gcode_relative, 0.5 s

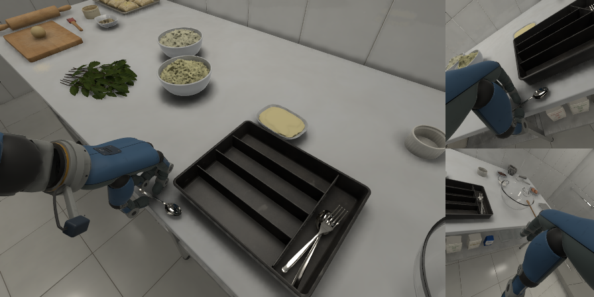R 598 42 237, 0 0 -100, 100 0 0, 154, tips 26 -17 196, 37 167 199, 7 168 200, -22 168 194. L 559 457 3, 0 0 -100, -58 -81 0, 4, tips 30 -53 176, 32 -96 178, 11 -70 119, -18 -65 106. Camera 743 155 521, 0 65 -76, 100 -4 -3

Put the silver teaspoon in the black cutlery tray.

T2 G91 G1 X0.6 Y0.0 Z-0.2 A0.0 B0.0 C0.0 S0.0
T2 M100 (thumb) 0.1 -4.7 0.0
T2 M100 (index) 1.1 5.2 -0.5
